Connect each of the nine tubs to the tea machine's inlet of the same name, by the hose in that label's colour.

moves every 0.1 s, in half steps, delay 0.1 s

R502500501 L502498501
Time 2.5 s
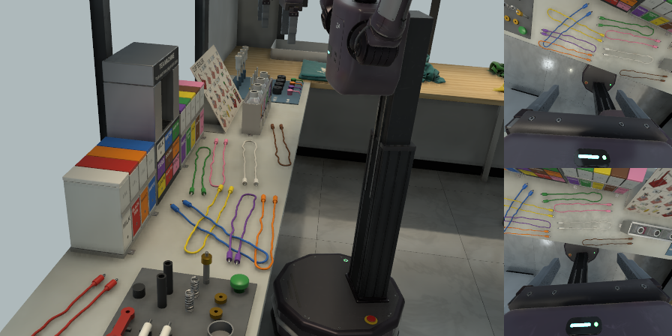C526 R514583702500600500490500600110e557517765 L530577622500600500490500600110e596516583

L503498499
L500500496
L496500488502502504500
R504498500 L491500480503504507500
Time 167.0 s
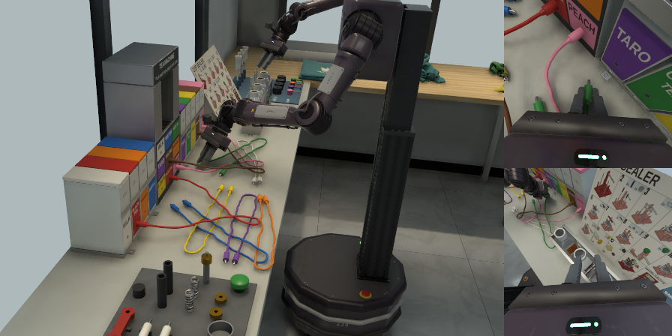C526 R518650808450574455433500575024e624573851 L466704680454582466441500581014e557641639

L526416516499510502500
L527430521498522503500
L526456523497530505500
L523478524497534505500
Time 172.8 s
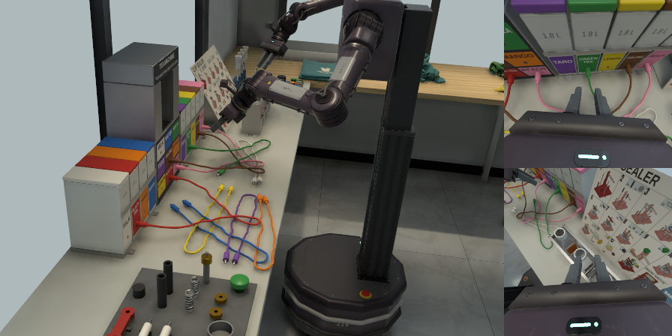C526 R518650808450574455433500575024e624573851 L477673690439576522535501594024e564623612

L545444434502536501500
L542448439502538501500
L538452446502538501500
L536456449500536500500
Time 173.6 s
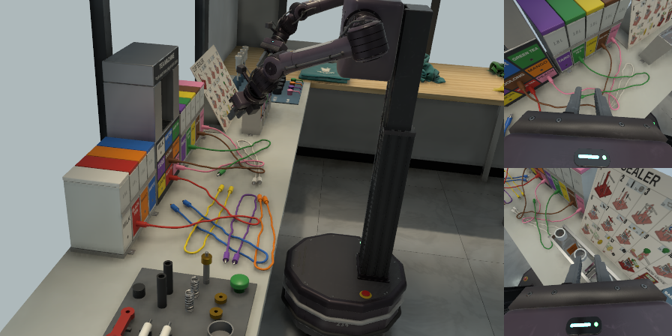C526 R518650808450574455433500575024e624573851 L494653666459575552579500562024e580570593

L516480477503516499500
L510492487501508498500e507498500
Le501508498
hold
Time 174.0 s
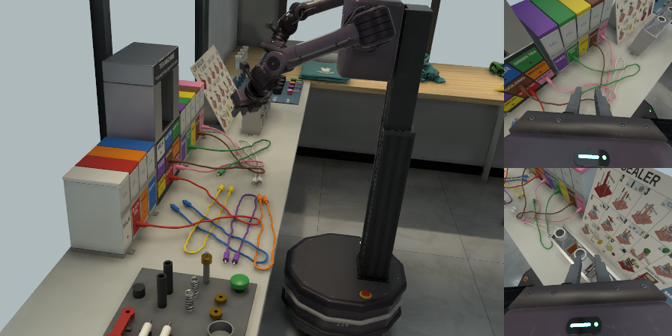C526 R518650808450574456433500575024e624573851 L497650662465574557585500553024e583561594

hold
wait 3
L503500502
hold
hold
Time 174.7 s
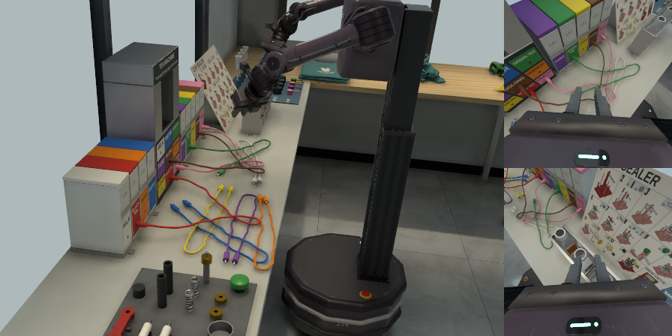C526 R518650808450574456433500575024e624573851 L497650663465574557585500553024e583562594

L503498499
hold
B500503500
B500509500
B500519500
B500529500
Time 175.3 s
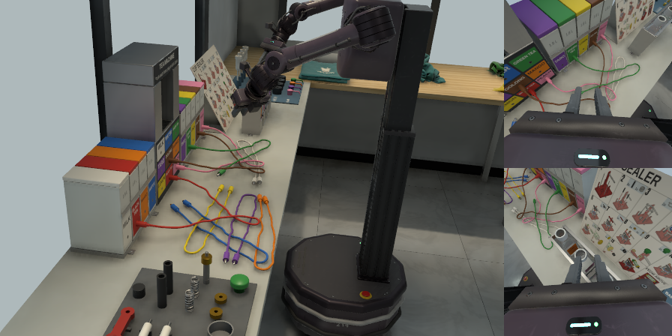C526 R518650807450574455433500575024e624573849 L497650662465575557585500553024e583561592

B500538499
B500546499
B500552499
B500556499
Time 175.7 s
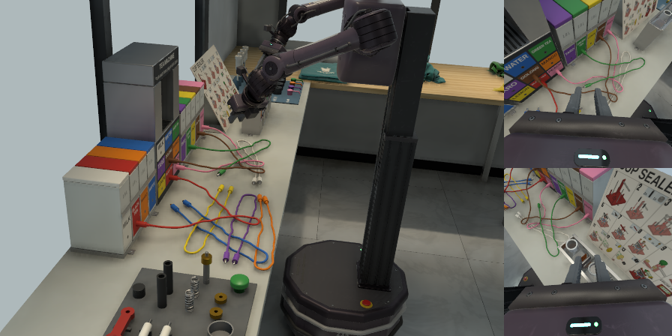C526 R516650791450574456433500575024e622574834 L495650646465574557585500553024e580561577

B499559499
B499561499
B500562499
B500560499
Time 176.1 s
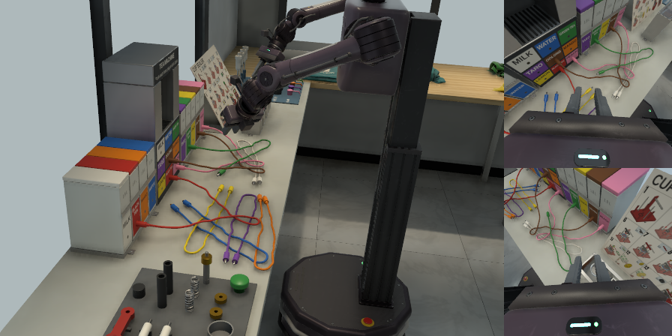C526 R513650766450574456434500575024e619573808 L491650620465574557585500553024e577561551

B500557500
B500552500
B500546499
B499539499
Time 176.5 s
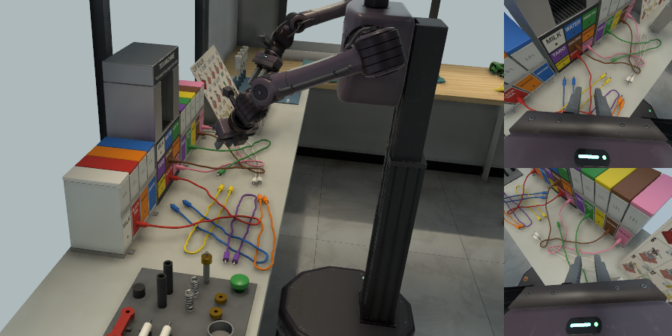C526 R509650740450575456434500575024e615573783 L487650595465574557585499553024e573562526

B500531499
B500522500
B500511500
hold
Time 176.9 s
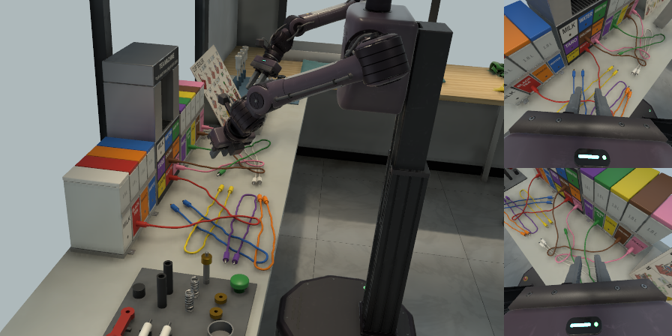C526 R507649726450575456434500575024e614573769 L485650581465574557585500552024e570561512

hold
hold
hold
hold
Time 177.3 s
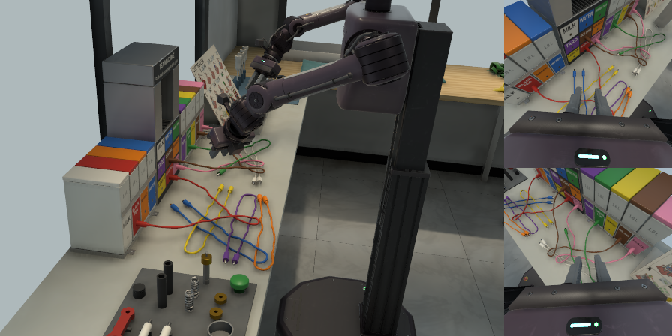C526 R507650727450574456434500575024e613573768 L485650582465574557585500552024e570562512

hold
hold
hold
hold
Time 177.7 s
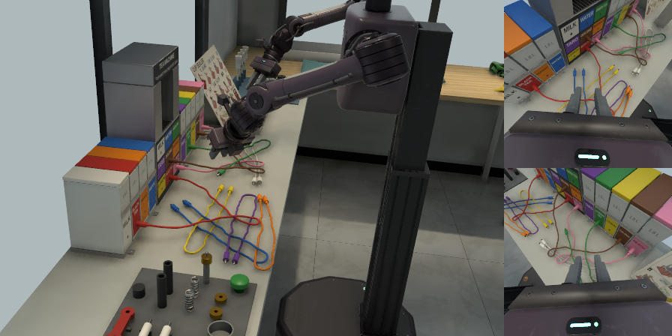C526 R507650726450574456434500575024e613573768 L485650580465574557585500552024e570561511

L496510507
L486524515498498499500
L473542525497498498500
L462556535495498497500
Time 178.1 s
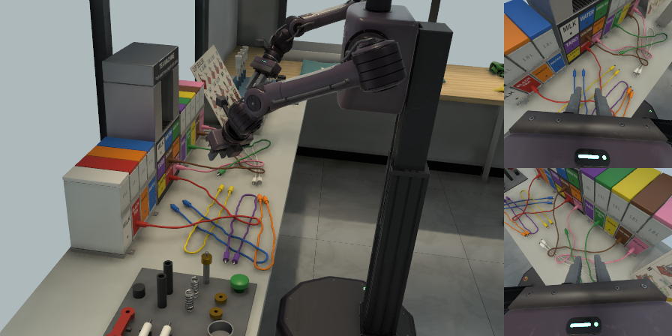C526 R507650726450574456434500575024e613573768 L483652583465575557585500553024e568567511

L457564539493496496500
L457568544492496498500
L455568550492498498500
L457570551493498496500
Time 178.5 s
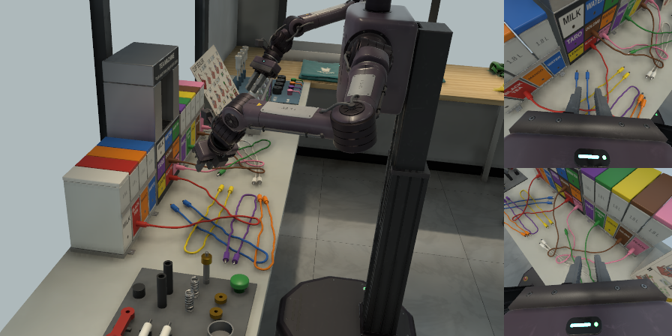C526 R507650726450575456434500575024e613573768 L474666591466578552584500555024e560602515

L454570547495496497500
L453572539495496497500
L450570528497494498500
L450568521497492501500
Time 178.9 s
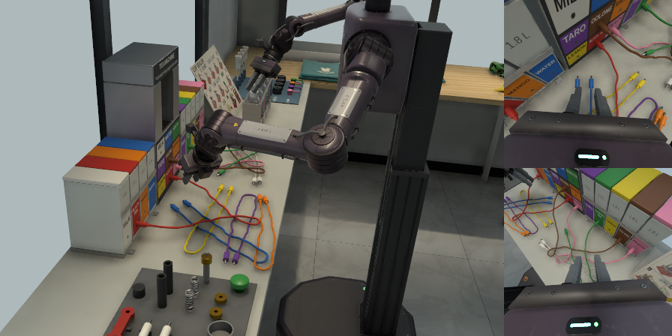C526 R507650726450574456434500575024e613573768 L463682601468581548583499556024e549619528

L460554511497494501500
L475534503500496500500
L488514500
L498502499
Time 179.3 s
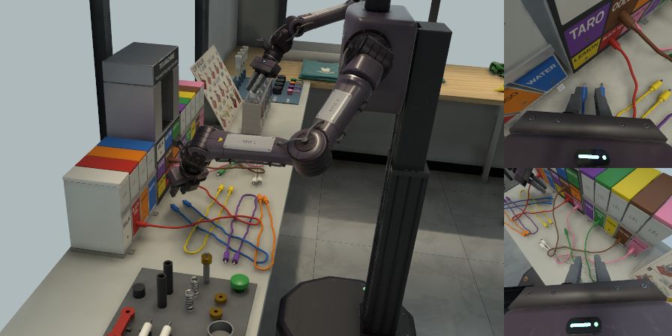C526 R507650726450574456434500575024e614573768 L454695604467582546581500559024e543626537

hold
hold
L499508497
L497518498499498502500
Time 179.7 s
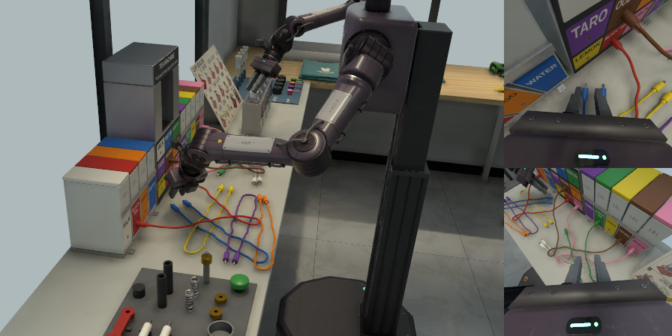C526 R507650726450574456434500575024e614573768 L453695604466582546580500560024e542626537

L496530500
L497540498
L499540497
L501534498
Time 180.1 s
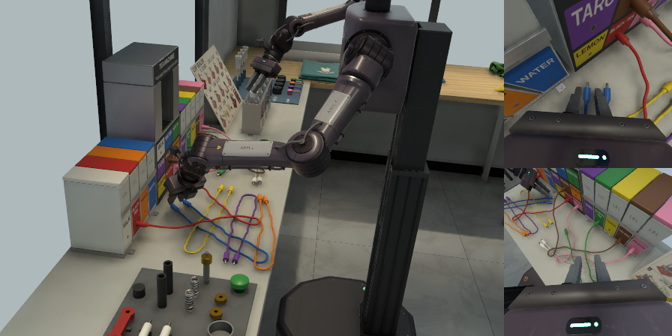C526 R507650726450574456434500575024e614573768 L452702604465582545580500560024e542628540

L503522499
L503512499
L503506499
hold
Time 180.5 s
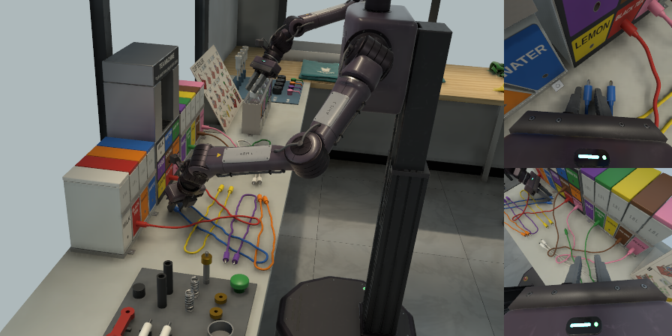C526 R507650726450574456434500575024e614573768 L452707604465582545580501560024e542629542

hold
hold
L501502498500500500476
hold
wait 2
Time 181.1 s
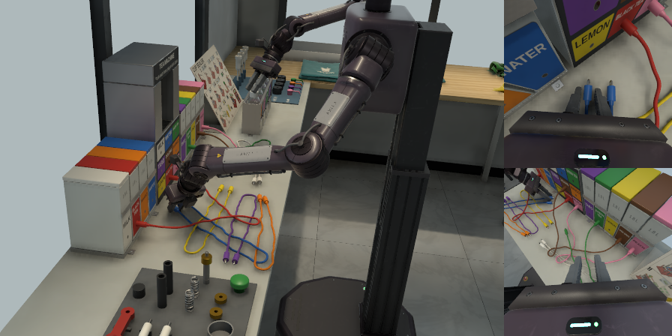C526 R507650726450574456434500575024e613573768 L452707604465582546580500560024e542629542

hold
hold
hold
hold
L504484493
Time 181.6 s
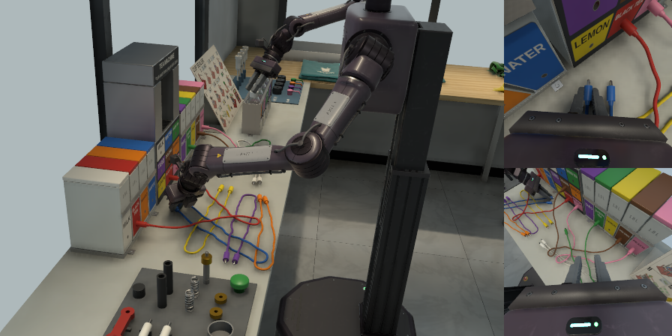C526 R507650726450574456434500575024e613573768 L452707604465582546580500560014e542629542

L508462491500498500500e505484477
L514432485500496500500
L519414477500490500500
L523426474500480500500
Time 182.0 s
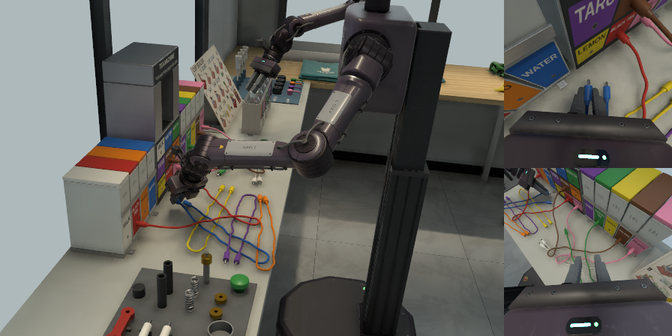C526 R507650726450574456434500575024e614573768 L454697602464582544578501562014e544626537

L524452477500470500500
L522476480500466500500
L518490483502464501500
L517498484502464501500
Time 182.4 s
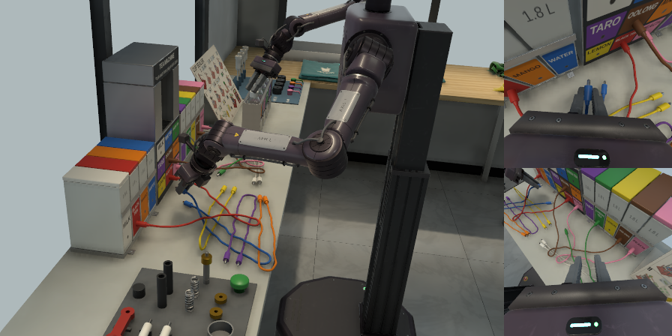C526 R507650726450574456434500575024e614573768 L459688597455582535562501578014e551623529

L514500485500464500500
L506506487500464500500
L495514490500464500500
L474528496500464500500
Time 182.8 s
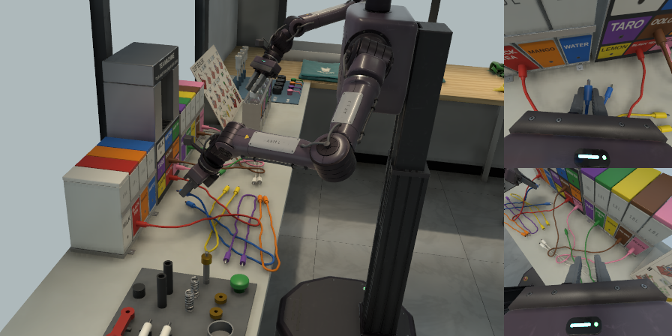C526 R507650726450574456434500575024e614573768 L460689594446582522538500593014e555624528

L458538500500466500500
L460536501500474500500
L469524500500484500500
L484510499
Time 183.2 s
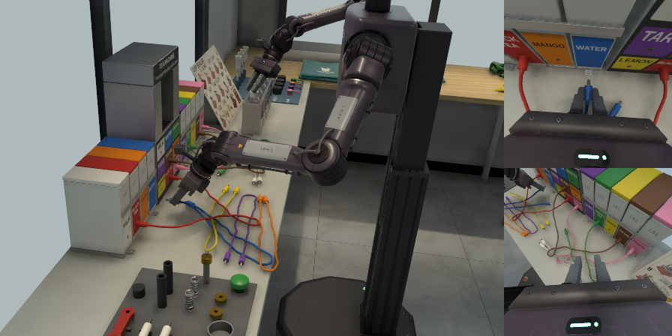C526 R507650726450574456434500575024e613574768 L452696594443582509517500599014e552631536

L497502501
hold
hold
hold
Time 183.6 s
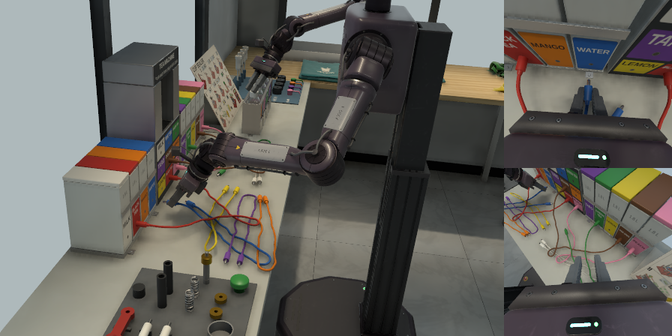C526 R507650726450574456434500575024e614573768 L451697594443582509515500599014e551632538

hold
L500498500
L498498499500498500500
hold
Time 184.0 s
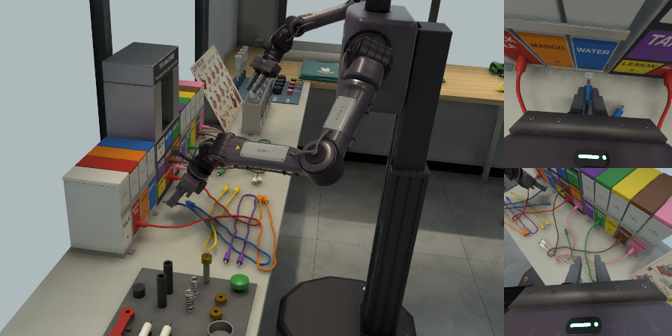C526 R507650726450574456434500575024e614573768 L451697595443582509515500599014e551632538

hold
L503498499
hold
L494498501
L481498505500502500500
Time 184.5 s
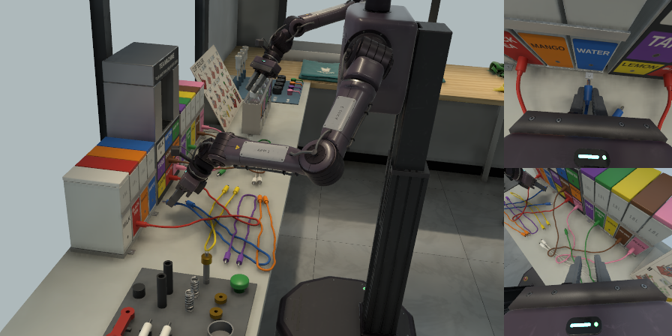C526 R507650726450574456434500575024e614573768 L450697595443582508514500599014e551632538

L474496508501502498500
L474496505
L476498504
L477498502
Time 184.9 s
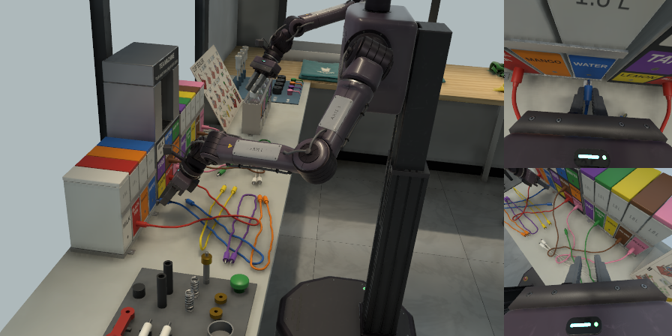C526 R507650726450574456434500575024e614573768 L444697596444582509515500599014e547633542

L477498502499500502500
L476498501
L472496504501500506500
L465496504502500508500e482492510
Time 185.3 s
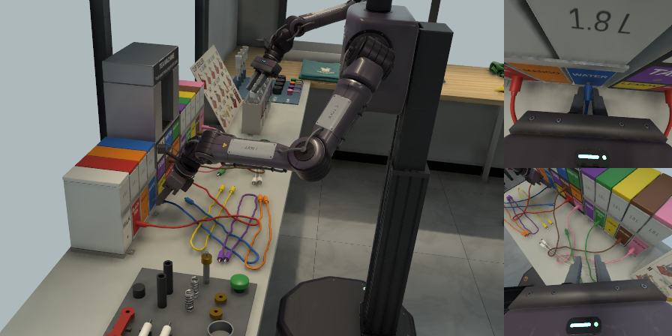C526 R508650726450574456434500575024e614573768 L441697596444583508516501599014e544633545

L463496503
L463496503503498507500
hold
hold
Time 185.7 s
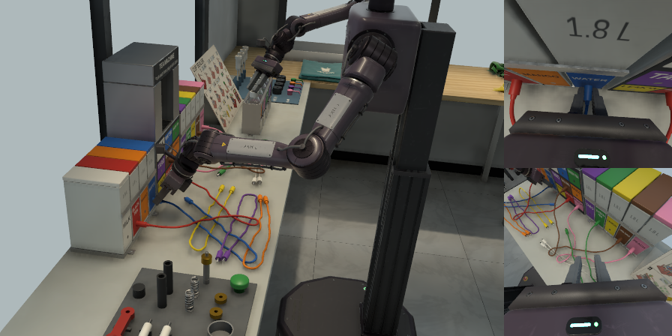C526 R508649726450574456434500575024e613574768 L440697597444582508516501599014e542632546

hold
hold
L488496500502498504500
L504498498503498502500
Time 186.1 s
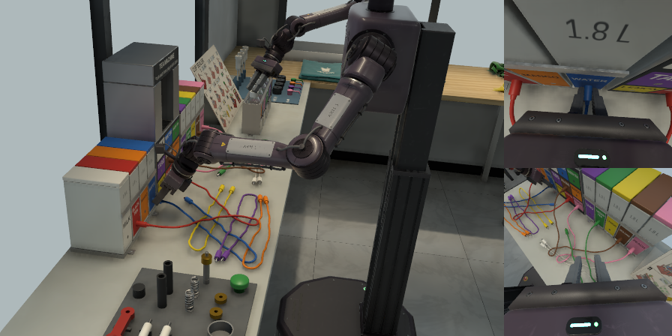C526 R508649726450574456434500575024e613574768 L440697597444582508516501599014e542632546

L506498499
L504498500502500501500
L504498500
hold
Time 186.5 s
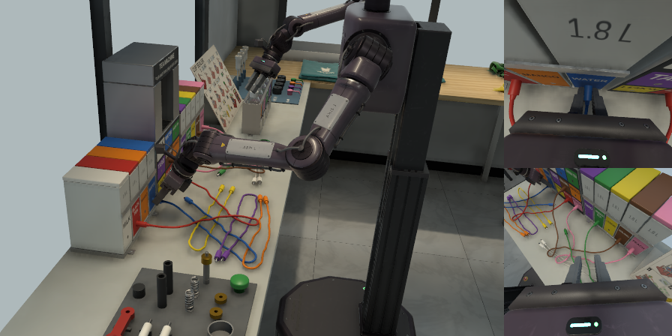C526 R507650726450574456434500575024e613573768 L440697597443582509516500599014e543632545

L504498500500500500510
hold
hold
hold
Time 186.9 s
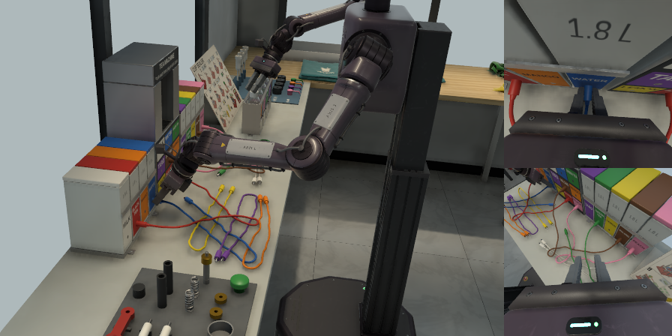C526 R507650726450574456434500575024e614573768 L440697597443582509516501599019e543632545

hold
hold
hold
hold
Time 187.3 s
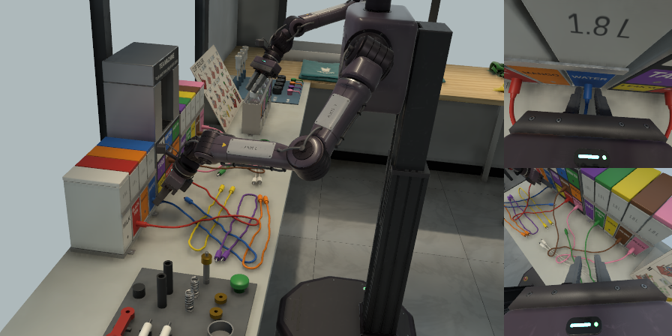C526 R507650726450574456434500575024e614573768 L440697597443582509516501599024e544632544

hold
hold
L514484497
L529470495
L547450492500504500500
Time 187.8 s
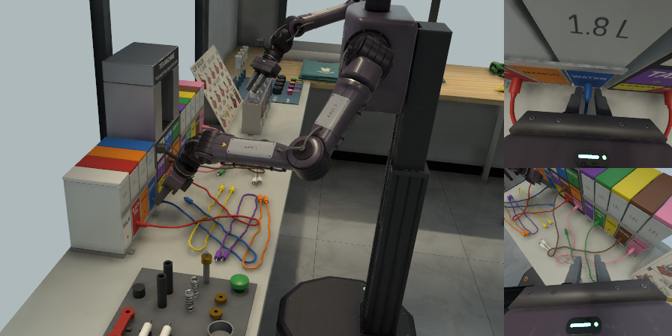C526 R507650726450574456434500575024e614573768 L441696597443582509516500599024e544632544

L564436492500512500500
L570434494500520500500
L566446500500528500500
L547468515500534500500e511472467
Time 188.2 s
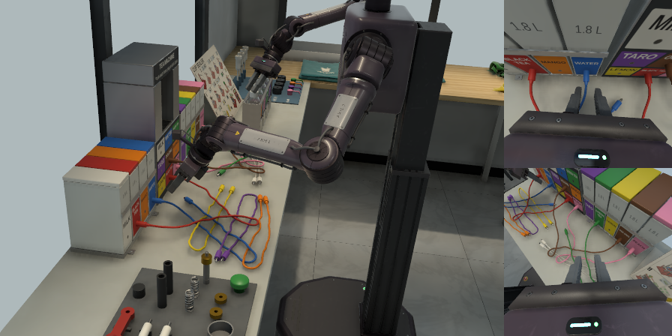C526 R507650726450574456434500575024e614573768 L454684595444582513524501597024e551629534

L530488528500536500500
L518502539501538498500
L513510548501536498500
L512518564502534501500
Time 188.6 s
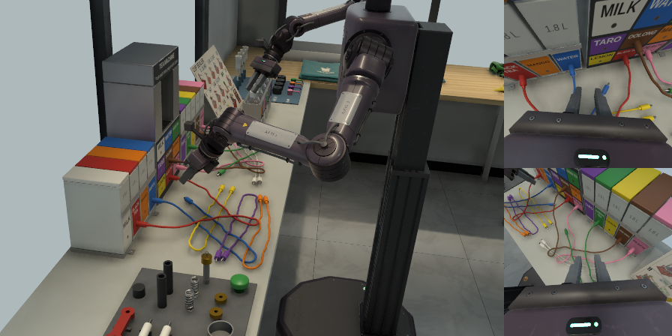C526 R507650726450574456434500575024e613573768 L461680601450582528549501587024e552625530

L513530574502532501500
L507546558500532500500
L498556534500532500500
L494548513500524500500
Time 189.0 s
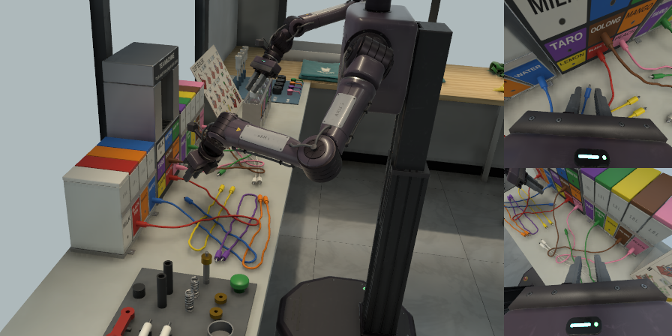C526 R507650726450574456434500575024e613573768 L463687615458582540569500572024e548629536

L496532502500516500500
L499514497
L501502498502502501500
hold
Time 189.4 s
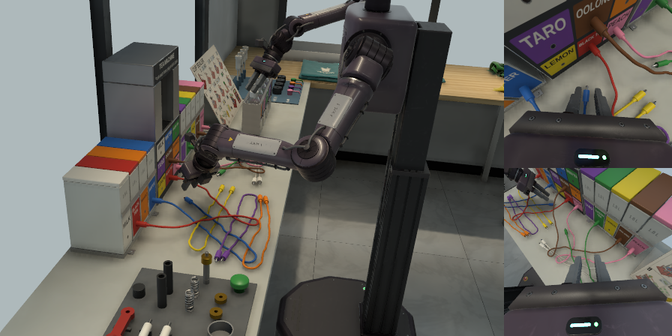C526 R507650726450574456434500575024e614573768 L461695617464582545578500562024e546630539

hold
L500508496500500500500
L500518496498502499500
L502532497498504499500
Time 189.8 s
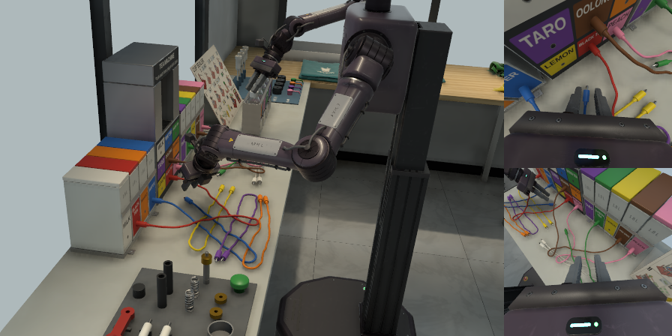C526 R507650726450574456434500575024e614573768 L461696617464582545578500562024e546630539

L502540497
L504540498
L501532498
L501522498500500500500
